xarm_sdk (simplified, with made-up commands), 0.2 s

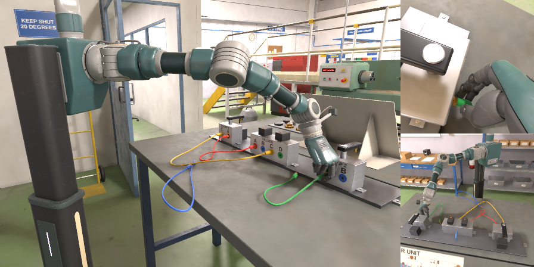R 264 -785 53, 36 3 -93, -72 -63 -29, 5, tips 10 37 123, 25 54 125, 6 59 127, -10 43 56, -22 42 51. Base. Camera -624 -677 415, 91 33 -26, 34 -94 -2
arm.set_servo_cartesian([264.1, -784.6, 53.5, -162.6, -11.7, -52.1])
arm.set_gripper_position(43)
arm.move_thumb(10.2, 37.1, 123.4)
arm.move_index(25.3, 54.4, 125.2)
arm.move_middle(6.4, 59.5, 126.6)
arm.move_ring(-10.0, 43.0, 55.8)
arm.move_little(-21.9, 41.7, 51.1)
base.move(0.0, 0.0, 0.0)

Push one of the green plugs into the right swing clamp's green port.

arm.set_servo_cartesian([273.8, -781.9, 50.5, -162.0, -11.8, -51.6])
arm.set_gripper_position(0)
arm.move_thumb(20.1, 78.1, 100.4)
arm.move_index(18.4, 33.2, 115.1)
arm.move_middle(4.3, 33.9, 112.2)
arm.move_ring(-10.4, 42.6, 55.8)
arm.move_little(-21.3, 40.9, 51.7)
base.move(0.1, -0.1, 0.0)
